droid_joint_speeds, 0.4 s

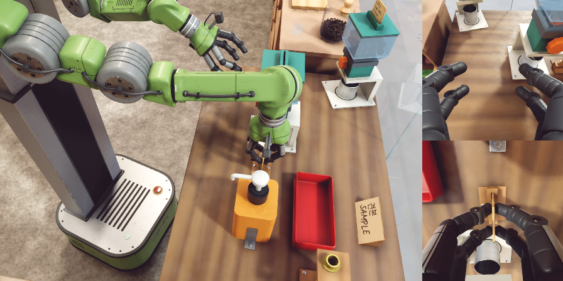R joints -20 43 20 33 144 117 -35, 628 20 63, -2 5 -100, -96 -28 0, 0, tips 19 -6 147, 18 9 147, -18 9 146, -18 -6 147. L joints -4 -56 48 116 146 67 -88, 454 228 141, 79 17 -59, 23 -97 2, 70, tips 18 43 146, 18 -43 146, -18 -43 147, -18 43 146. Torso joints 818. Base. Camera 746 -523 817, -27 55 -79, 90 44 0

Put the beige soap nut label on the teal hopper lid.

[0.03, -0.07, 0.38, 0.01, -0.32, 0.52, -0.32, 1.00, 0.000, 0.014, -0.008, 0.000, -0.022, -0.012, 0.000, -0.019, -0.012, 0.000, 0.020, -0.013, 0.02, -0.01, 0.00, 0.01, 0.03, -0.02, -0.02, 0.44, 0.000, 0.000, 0.000, 0.000, 0.000, 0.000, 0.000, 0.000, 0.000, 0.000, 0.000, 0.000, 0.000, 0.000, 0.000, 0.000]
